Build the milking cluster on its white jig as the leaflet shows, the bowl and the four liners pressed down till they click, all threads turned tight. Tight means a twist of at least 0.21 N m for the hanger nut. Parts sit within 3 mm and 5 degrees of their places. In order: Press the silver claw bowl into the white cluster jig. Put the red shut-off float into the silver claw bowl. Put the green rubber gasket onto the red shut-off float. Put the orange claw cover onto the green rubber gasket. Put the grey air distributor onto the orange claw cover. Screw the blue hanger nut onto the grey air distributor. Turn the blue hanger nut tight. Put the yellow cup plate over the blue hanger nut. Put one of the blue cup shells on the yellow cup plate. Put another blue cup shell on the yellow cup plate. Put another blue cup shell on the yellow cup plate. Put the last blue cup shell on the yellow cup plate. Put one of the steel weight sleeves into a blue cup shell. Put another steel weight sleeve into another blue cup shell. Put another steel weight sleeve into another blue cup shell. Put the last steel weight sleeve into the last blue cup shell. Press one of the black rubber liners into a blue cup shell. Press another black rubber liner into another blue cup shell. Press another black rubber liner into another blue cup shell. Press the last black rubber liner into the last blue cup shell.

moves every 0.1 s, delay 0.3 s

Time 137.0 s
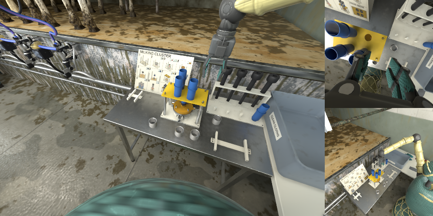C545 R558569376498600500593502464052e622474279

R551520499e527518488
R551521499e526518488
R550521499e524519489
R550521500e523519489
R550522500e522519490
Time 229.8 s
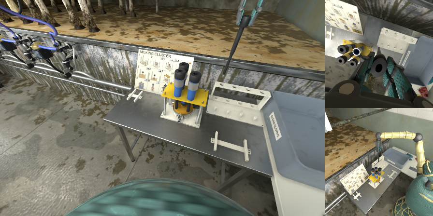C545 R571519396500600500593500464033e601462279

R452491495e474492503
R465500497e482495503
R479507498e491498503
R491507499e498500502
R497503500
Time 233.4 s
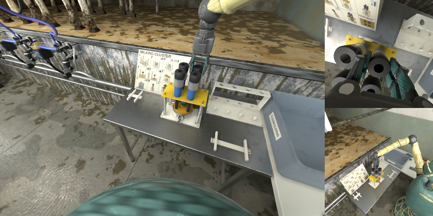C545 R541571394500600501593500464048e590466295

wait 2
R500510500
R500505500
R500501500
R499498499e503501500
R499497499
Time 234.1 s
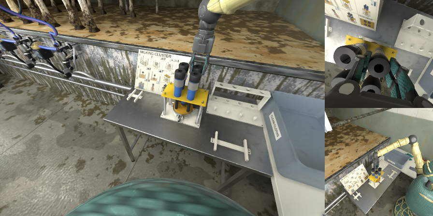C545 R541571394500600500593500464048e590465294

hold
hold
R499498499
R499499499
hold
hold
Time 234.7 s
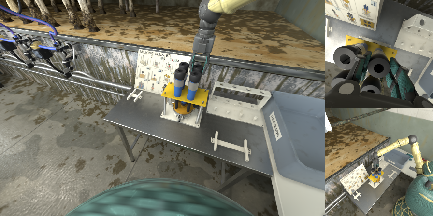C545 R541571393500600500593500464048e590466294

R499499499500500500511
hold
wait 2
R500495500
R500487500
R500475499
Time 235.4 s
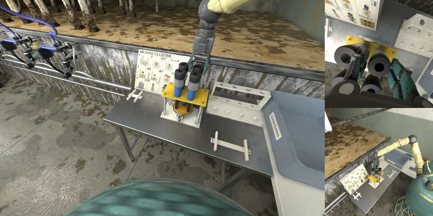C545 R541571393500600500593500464059e590466294

R500464498
R501459491e505491481
R502462478
R505472466
R506483457
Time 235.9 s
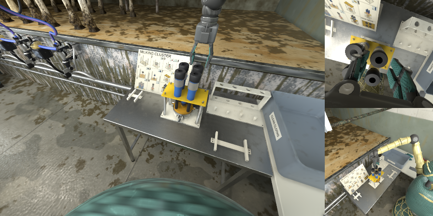C545 R541556392500600500593500464059e591462288

R506492454e517491463
R506496456499500500500
R506498463
R504498472e514500480
R501499484e515504491
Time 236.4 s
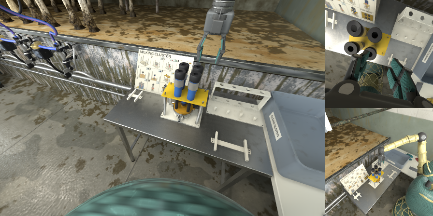C545 R543548370500600501593500464059e598456268

R501500494e509504499
hold
hold
hold
hold
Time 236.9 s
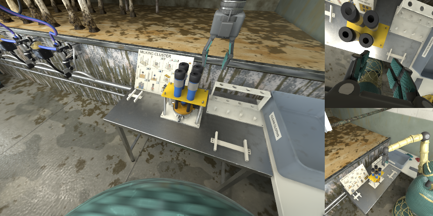C545 R545547362500600500593500464059e603457262

hold
R499500500
hold
hold
hold
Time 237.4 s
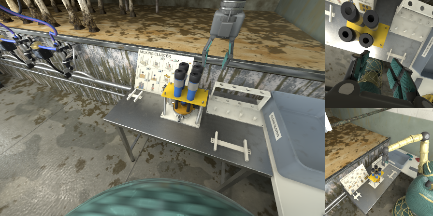C545 R545547362500600500593500464059e603457262

hold
hold
hold
hold
hold
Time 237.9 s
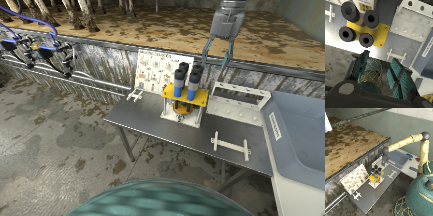C545 R545547362500600500593500464059e603457262

hold
hold
hold
hold
hold
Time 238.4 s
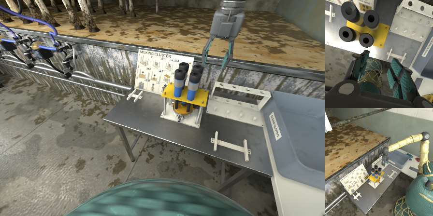C545 R545547362500600500593500464059e603457262

done
